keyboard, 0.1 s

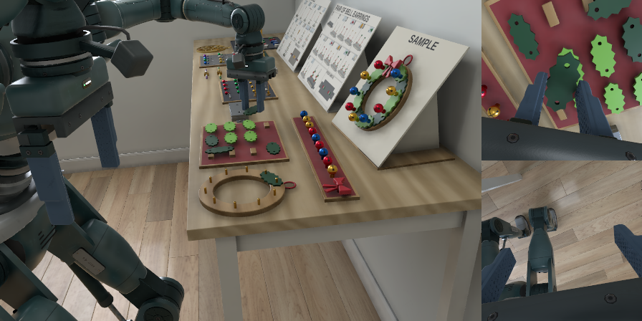R -178 208 404, 0 100 0, -11 0 -99, 110. L 7 345 1025, 0 100 0, -85 0 52, 33. Base. Camera 1253, -3 43 90, 100 7 0

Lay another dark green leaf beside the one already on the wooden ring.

L> a6 s16 e4 x8
